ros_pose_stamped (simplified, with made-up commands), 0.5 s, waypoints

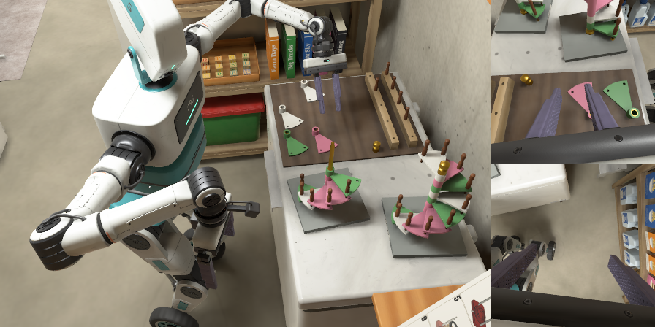R 338 -380 254, 0 0 -100, 0 -100 0, 128. L 496 278 139, 26 -57 -77, -90 -43 1, 41. Base. Camera 603 -910 1248, -21 62 -76, 96 26 -6
right_pose: {position: {x: 0.3381, y: -0.3797, z: 0.2542}, orientation: {x: -1.000, y: 0.000, z: 0.000, w: 0.001}}
right_gripper: {position: 0.1280}
left_pose: {position: {x: 0.4963, y: 0.2783, z: 0.1388}, orientation: {x: 0.797, y: -0.502, z: 0.281, w: 0.184}}
left_gripper: {position: 0.0413}
base: {forward: 0.0000, left: 0.0000, turn_left: 0.000}

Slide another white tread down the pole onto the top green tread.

right_pose: {position: {x: 0.3381, y: -0.3796, z: 0.2542}, orientation: {x: -1.000, y: 0.000, z: 0.000, w: 0.000}}
left_pose: {position: {x: 0.4341, y: 0.3821, z: 0.1140}, orientation: {x: 0.816, y: -0.477, z: 0.279, w: 0.169}}
left_gripper: {position: 0.0443}
